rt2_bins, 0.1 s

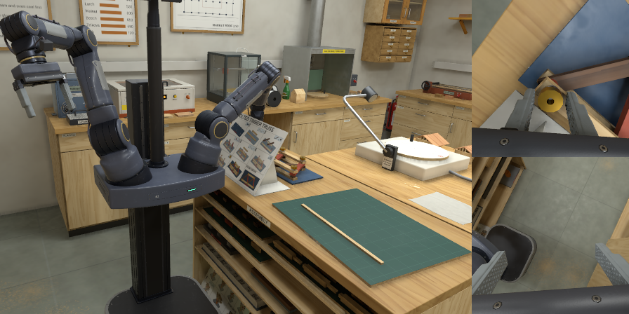R 254 -389 441, 35 20 -91, 50 -86 0, 110. L -196 597 76, 1 1 -100, 80 61 1, 38. Base. Camera 1359 -485 675, -80 50 -33, 51 86 4

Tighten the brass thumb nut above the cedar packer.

0 128 128 128 128 128 128 0 128 128 128 128 128 172 166 128 128 128
